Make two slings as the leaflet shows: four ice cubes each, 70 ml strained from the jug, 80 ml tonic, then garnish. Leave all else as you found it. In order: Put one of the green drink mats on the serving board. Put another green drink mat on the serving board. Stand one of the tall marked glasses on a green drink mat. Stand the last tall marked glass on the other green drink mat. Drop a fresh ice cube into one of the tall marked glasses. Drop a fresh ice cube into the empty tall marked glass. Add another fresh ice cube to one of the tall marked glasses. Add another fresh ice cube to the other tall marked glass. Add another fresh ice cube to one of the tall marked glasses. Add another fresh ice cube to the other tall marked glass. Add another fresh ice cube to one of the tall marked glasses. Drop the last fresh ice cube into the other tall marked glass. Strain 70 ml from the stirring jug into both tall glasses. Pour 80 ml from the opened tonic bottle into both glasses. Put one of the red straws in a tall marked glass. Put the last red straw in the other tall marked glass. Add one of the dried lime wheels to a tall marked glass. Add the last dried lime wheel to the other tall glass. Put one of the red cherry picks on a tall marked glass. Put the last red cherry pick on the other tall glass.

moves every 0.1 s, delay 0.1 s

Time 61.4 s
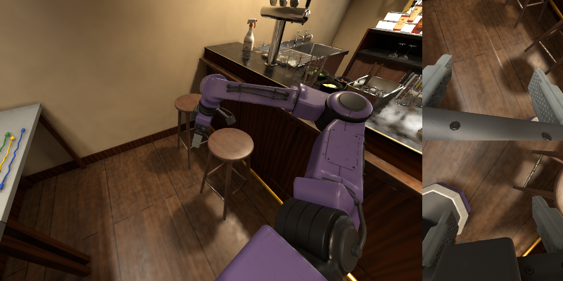C544 R490607367475597507524500597094e580556331 L364605274498564577600500503094e389571152 E459543

B537501543
B544502552
R497500500 L498501499 B551503559
B557503566
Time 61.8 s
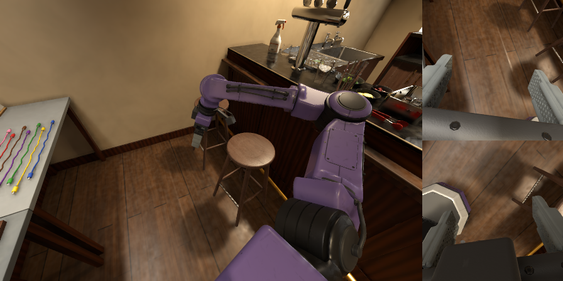C544 R489608367475597506524500597094e580556331 L365605274498564576600500503094e390571151 E459543

B562504570
B567505576
R498500500500499500500 L498501500 B570505580
B572505581
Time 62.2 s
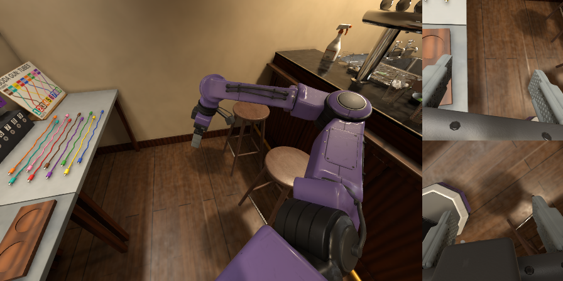C544 R489608367475597506524500597094e580555331 L364605273498564577600500503094e390571151 E459543

B572506582
L499500498 B572506583
B571506580
B569505576
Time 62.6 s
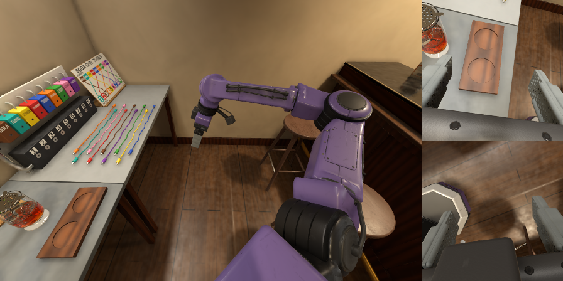C544 R489608366475597506523500597094e574555335 L365605273498564576600500502094e390571150 E459543

B565505572
B560504568
R501499498 B554504562
B548503554
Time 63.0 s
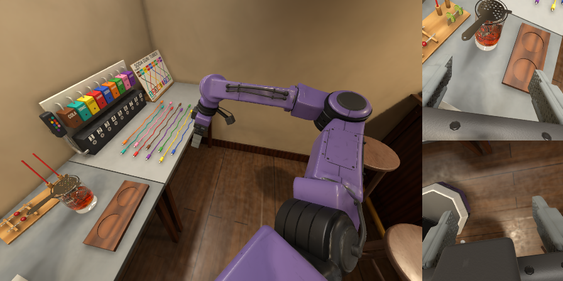C544 R489608366475597506523500597094e576555333 L365605273498565576600500502094e391571149 E459543

B541503546
R502499499 L502499500 B534502537
B525501527
R503499499 B517501516
